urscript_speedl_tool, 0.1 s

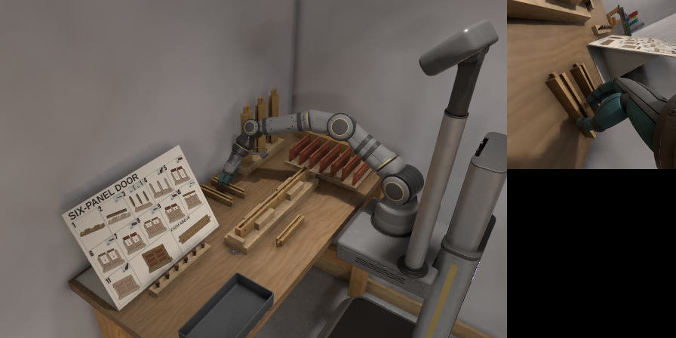R -99 937 1297, -25 95 19, -55 2 -83, 33, tips 13 16 105, 18 62 105, 3 62 105. Base. Camera 979, 0 56 83, 100 0 0

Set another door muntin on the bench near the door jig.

speedl(in_tool([0.012, -0.002, 0.029, 0.00, 0.00, 0.00]), a=5)
rq_move(150)
set_thumb([0.000, 0.000, 0.000])
set_index([0.000, 0.000, 0.000])
set_middle([0.000, 0.000, 0.000])
set_base([0.000, 0.000, 0.00])
